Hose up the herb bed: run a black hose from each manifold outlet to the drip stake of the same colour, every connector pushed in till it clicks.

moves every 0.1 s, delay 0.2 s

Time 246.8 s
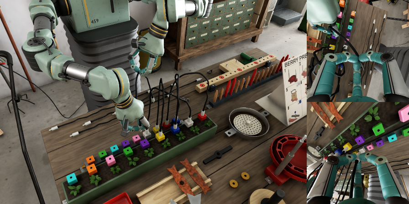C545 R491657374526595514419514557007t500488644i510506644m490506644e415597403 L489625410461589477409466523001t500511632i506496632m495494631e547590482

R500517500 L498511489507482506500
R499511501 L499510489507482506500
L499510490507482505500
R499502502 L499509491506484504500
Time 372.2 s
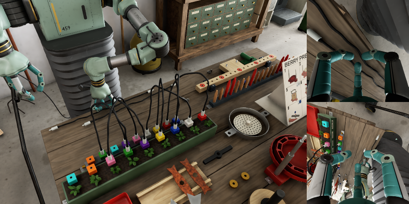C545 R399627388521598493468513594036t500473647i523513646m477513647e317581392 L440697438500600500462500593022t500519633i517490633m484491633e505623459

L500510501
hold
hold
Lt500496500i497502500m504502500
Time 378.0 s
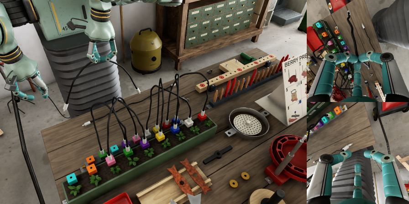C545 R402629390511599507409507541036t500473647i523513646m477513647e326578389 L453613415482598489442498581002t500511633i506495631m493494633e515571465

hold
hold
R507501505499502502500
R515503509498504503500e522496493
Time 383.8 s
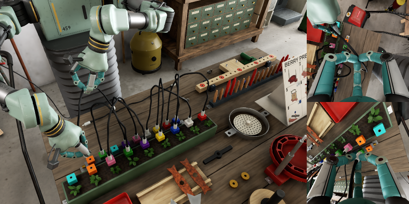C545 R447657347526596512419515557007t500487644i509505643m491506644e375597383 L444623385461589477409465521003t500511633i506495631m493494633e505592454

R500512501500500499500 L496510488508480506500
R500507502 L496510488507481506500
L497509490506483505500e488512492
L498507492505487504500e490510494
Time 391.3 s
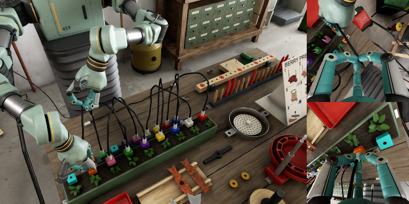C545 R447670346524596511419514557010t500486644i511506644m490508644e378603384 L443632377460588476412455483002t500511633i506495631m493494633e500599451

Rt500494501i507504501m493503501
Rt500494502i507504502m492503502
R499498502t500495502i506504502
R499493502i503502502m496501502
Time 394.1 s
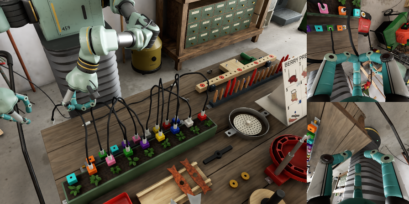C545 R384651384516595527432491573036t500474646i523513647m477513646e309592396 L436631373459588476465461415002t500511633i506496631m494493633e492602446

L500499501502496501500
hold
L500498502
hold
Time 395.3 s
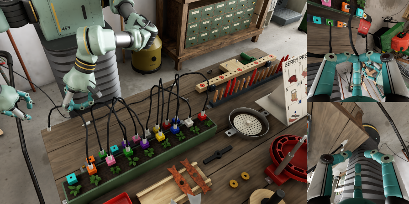C545 R382652388515594529433488574036t500474646i523513647m477513646e307593397 L435631373460588476478465409002t500511633i506496631m494493633e491602446

hold
hold
hold
hold
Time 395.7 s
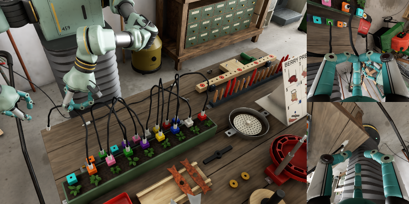C545 R382653388515594529433488574036t500474646i523513647m477513646e307593397 L435631373460588476478465409002t500511633i506496631m494493633e491602446

R503499501498503501500
R505500502497506501500
R510501502494511502500
R513502503493515503500
R516502503491518504500
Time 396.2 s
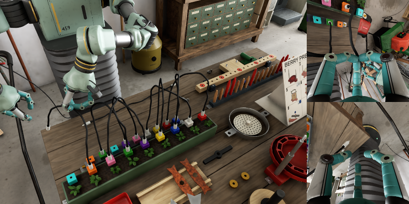C545 R383653388516595526437490577036t500474646i523513647m477513646e308593397 L435631373460588476478465409002t500511633i506496631m494493633e491602446

R517503503490520504500
R517503503490520504500
R517503503490521503500
R517503503490521503500
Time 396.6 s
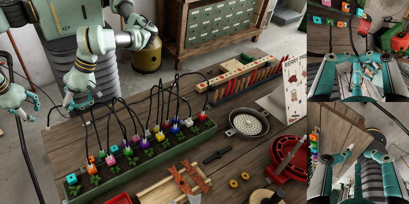C545 R388654388516598513454495589036t500474646i523513647m477513646e310593396 L435631373460588476478465409002t500511633i506496631m494493633e491602446

R517504503490520504500
R517508502491517504500
R516513501493514503500
R512516500
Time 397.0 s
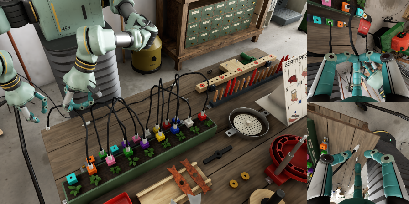C545 R393656388513599500474504597036t500474646i523513647m477513646e315594392 L435630373460588476478465409002t500511633i506496631m494493633e491602446

R509516501498505501500
R504511501
hold
R501501501 L500498502
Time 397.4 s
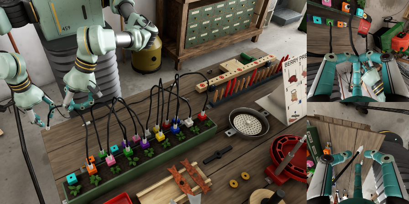C545 R397661388511599495482507598036t500474646i523513647m477513646e320597390 L435631373460588476478465409002t500511633i506496631m494493633e491602446

hold
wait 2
R501504502
R501510502
R501518502500501501500
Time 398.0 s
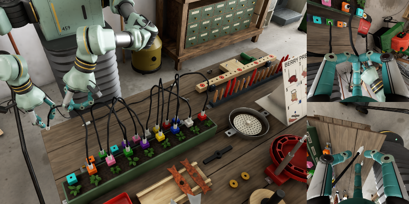C545 R397662388511599495482507598036t500474646i523513647m477513646e320597390 L435630373460588476478465409002t500511633i506496631m494493633e491602446

R502523502
R502522502
R502517501
hold
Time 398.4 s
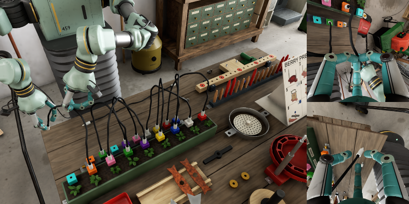C545 R397666388511599495483507598036t500474646i523513647m477513646e321599390 L435630373460588476478465409002t500511633i506496631m494493633e491602446

hold
R500500502
Rt500504500i496498500m503498500
Rt500511500i490494500m510494500
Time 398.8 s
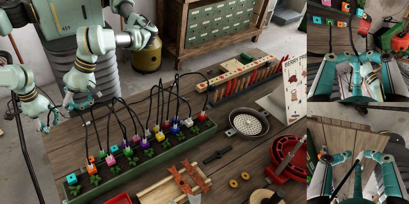C545 R397671388510599495483507598036t500474646i523513647m477513646e322602390 L435630373460588476478465409002t500511633i506496631m494493633e491602446

Rt500507497i490494496m509495496
Rt500502500i498499500m502499500
Rt500501500i498499499m501499500
Rt500512495i485491492m514491493
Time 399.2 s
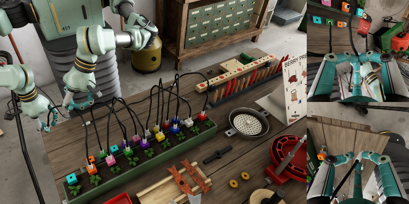C545 R397671388510599495483507598017t500482645i514508645m486509645e322602390 L435630373460588476478465409002t500511633i506496631m494493633e491602446

Rt500501501i499499501m501499501
Rt500501500i499499500m502499499
Rt500512494i486492491m516491490
Rt500524485i473485478m528484477
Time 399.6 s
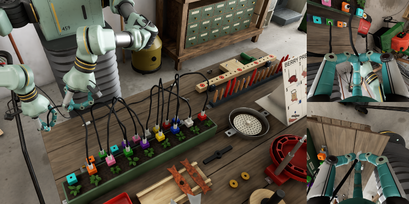C545 R397671388510599495483507598011t500485645i510506644m488507645e322602390 L435630373460588476478465409002t500511633i506496631m494493633e491602446

Rt500525483i471484475m529483475
hold
Rm528482475
hold
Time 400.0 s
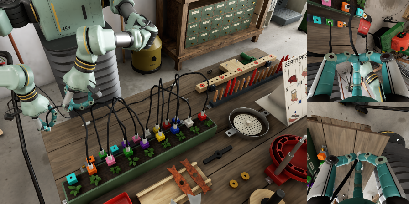C545 R397671388510599495483507598007t500487644i509505643m490507643e322602390 L435630373460588476478465409002t500511633i506496631m494493633e491602446

hold
Lt500494496i496503496m505506494
Lt500504498i505498499m495501497
Lt500514500i515492501m485494500
Lt500518502i518490502m481492501
Lt500514502i514492502m484492502
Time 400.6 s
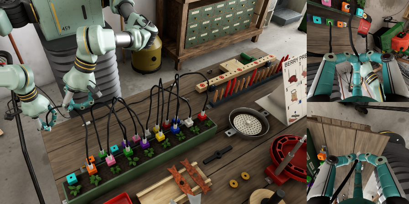C545 R397671388510599495483507598007t500487644i509505643m490507643e322602390 L435630373460588476478465409011t500516632i511494630m490493630e491602446

Lt500506500m492496501
hold
hold
Rm528481476
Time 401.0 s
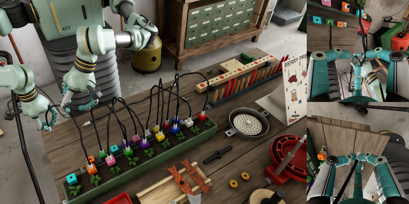C545 R397671388510599495483507598007t500487644i509505643m490507643e322602390 L435630373460588476478465409041t500529633i524486632m476486632e491602446

hold
hold
hold
hold
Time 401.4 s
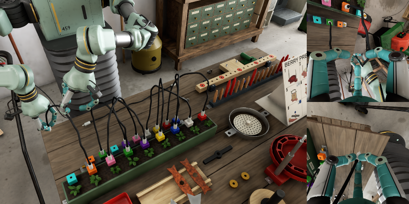C545 R397671388510599495483507598007t500487644i509505643m490507643e322602390 L435630373460588476478465409041t500529633i524486632m475485633e491602446

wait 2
Rm527480476
R501499501 L501497502
R503498500500501500500 L503493503
R509498498499504499500 L506486505
R518497495498508498500e516500493 L510478508
R527496492497512496500 L516473512
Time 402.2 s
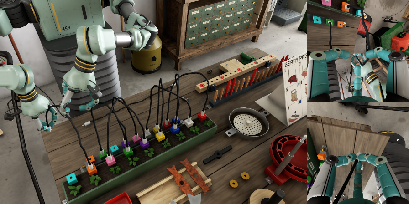C545 R397671388510599495483507598007t500487644i508505643m489506643e322602390 L435630373460588476478465409041t500529633i524486632m475485633e491602446

R534495489496516495500 L524472516
R538494488495517495500 L535475523
R539494487495518495500 L547481529
R539494488495518495500 L554486535
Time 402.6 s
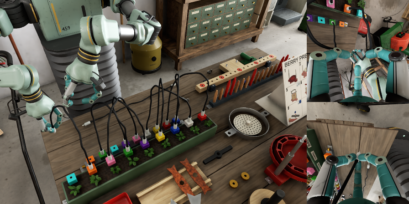C545 R404671386513599492494509599007t500487644i508505643m489506643e327602388 L439623376460588476478465409041t500529633i524486632m475485633e495598447

R539494488495519494500 L557489537500502499500e544499532
R539495487495519494500 L548492536500506498500e537500530
R539495486495518494500 L535495532499512496500
R538497483495515495500 L522497528499518495500
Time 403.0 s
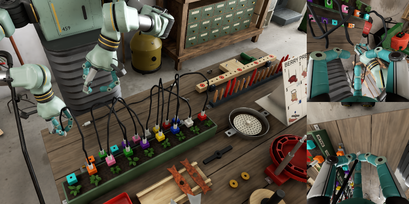C545 R418669380516597483516514598007t500487644i508505643m489506643e340605384 L457618386460588476477465409041t500529633i524486632m475485633e511596458

R537499478496512497500 L513499525498522493500
R536502472498508498500 L509499523498524493500
R535504467 L508499523498524492500
R531509469 L507499523498524492500
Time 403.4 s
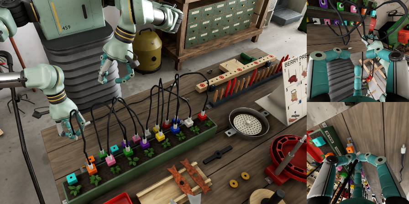C545 R430668374517595476533518593007t500487644i508505643m489506643e351606383 L464617395461590481459465416041t500529633i524486632m475485633e517593463

R523514475 L507499524498524492500
R515518485 L507500524498524492500
R507519493 L507499524498525493500
R502516498m527479476 L507500524498525493500
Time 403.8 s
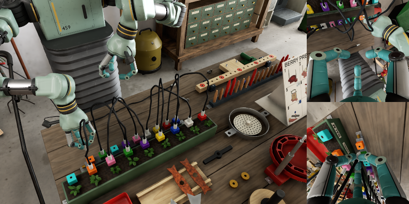C545 R439672365517595475535517592007t500487644i508505643m489506643e359609383 L467618402465593489436468430041t500529633i524486632m475485633e519589466

R500512500 L506499524498525493500
R500506501 L506499524497524492500
R500503501 L507500524497524492500
L507499523497524492500
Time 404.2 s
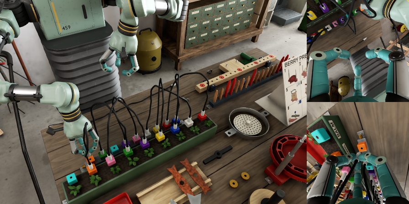C545 R441677363518595475535518592007t500487644i508505643m489506644e360611383 L469618408469595495420471448041t500529633i524486632m475485633e521586468

L507500524498524492500e504490507
L506499523498524492500
L506500524498524492500
L506499524498524493500
